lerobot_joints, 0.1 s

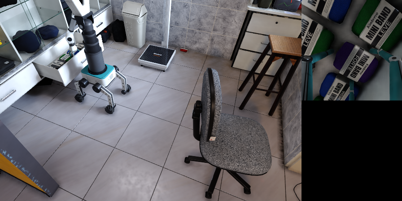R joints 48 15 -118 40 -100 31 41, 408 -129 299, 1 0 -100, -100 -3 -1, 134, tips 0 -73 199, 64 37 199, -63 36 199. Torso joints 295. Base. Camera -1169 1222 1650, 29 -62 -73, -91 -42 0
{"j1.pos": 48.0, "j2.pos": 15.1, "j3.pos": -118.1, "j4.pos": 40.2, "j5.pos": -99.6, "j6.pos": 31.3, "j7.pos": 41.5, "grip.pos": 76, "thumb_x.pos": 0.0, "thumb_y.pos": -72.9, "thumb_z.pos": 199.0, "index_x.pos": 64.0, "index_y.pos": 36.8, "index_z.pos": 199.2, "middle_x.pos": -63.5, "middle_y.pos": 36.5, "middle_z.pos": 199.5, "t1.pos": 295.4, "forward.pos": 0.0, "left.pos": 0.0, "turn_left.pos": 0.0}

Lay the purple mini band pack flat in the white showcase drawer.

{"j1.pos": 55.5, "j2.pos": 19.8, "j3.pos": -121.6, "j4.pos": 55.3, "j5.pos": -106.2, "j6.pos": 34.7, "j7.pos": 54.0, "grip.pos": 76, "thumb_x.pos": 0.0, "thumb_y.pos": -73.3, "thumb_z.pos": 198.9, "index_x.pos": 63.6, "index_y.pos": 36.7, "index_z.pos": 199.2, "middle_x.pos": -63.4, "middle_y.pos": 36.1, "middle_z.pos": 199.5, "t1.pos": 295.5, "forward.pos": 0.0, "left.pos": 0.0, "turn_left.pos": 0.0}
